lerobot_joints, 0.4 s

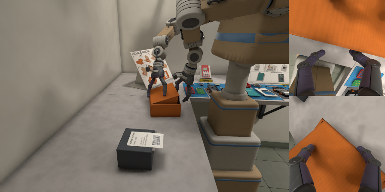R joints 77 11 -108 77 -37 0 -156, 417 5 85, 7 51 -86, 66 -67 -34, 112, tips 0 -67 146, 0 62 147. L joints 85 -7 -121 105 -52 -27 -47, 282 -5 77, 18 -23 -96, 41 -86 29, 62, tips 0 40 146, 0 -38 147. Torso joints 596. Base. Camera 422 829 412, 7 -92 -38, -100 -7 -1
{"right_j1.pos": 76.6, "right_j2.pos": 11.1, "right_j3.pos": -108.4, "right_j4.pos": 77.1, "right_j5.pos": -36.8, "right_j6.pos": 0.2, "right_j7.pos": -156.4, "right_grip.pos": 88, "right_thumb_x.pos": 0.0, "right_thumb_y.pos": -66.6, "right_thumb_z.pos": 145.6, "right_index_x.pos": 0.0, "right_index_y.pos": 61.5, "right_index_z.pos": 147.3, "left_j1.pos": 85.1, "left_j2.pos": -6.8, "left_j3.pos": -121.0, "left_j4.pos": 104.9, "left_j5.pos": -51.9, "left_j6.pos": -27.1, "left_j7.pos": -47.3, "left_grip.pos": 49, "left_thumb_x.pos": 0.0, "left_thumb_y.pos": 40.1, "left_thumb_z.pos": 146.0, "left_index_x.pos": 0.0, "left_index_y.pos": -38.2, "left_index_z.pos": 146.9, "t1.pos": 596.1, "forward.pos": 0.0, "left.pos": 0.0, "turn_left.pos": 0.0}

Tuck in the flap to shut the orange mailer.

{"right_j1.pos": 77.6, "right_j2.pos": 7.2, "right_j3.pos": -110.9, "right_j4.pos": 80.1, "right_j5.pos": -38.9, "right_j6.pos": -10.6, "right_j7.pos": -154.3, "right_grip.pos": 83, "right_thumb_x.pos": 0.0, "right_thumb_y.pos": -61.5, "right_thumb_z.pos": 146.7, "right_index_x.pos": 0.0, "right_index_y.pos": 60.5, "right_index_z.pos": 148.1, "left_j1.pos": 87.7, "left_j2.pos": -7.9, "left_j3.pos": -119.6, "left_j4.pos": 111.1, "left_j5.pos": -54.4, "left_j6.pos": -27.0, "left_j7.pos": -40.5, "left_grip.pos": 48, "left_thumb_x.pos": 0.0, "left_thumb_y.pos": 39.8, "left_thumb_z.pos": 146.6, "left_index_x.pos": 0.0, "left_index_y.pos": -37.3, "left_index_z.pos": 146.1, "t1.pos": 594.7, "forward.pos": 0.0, "left.pos": 0.1, "turn_left.pos": 0.0}
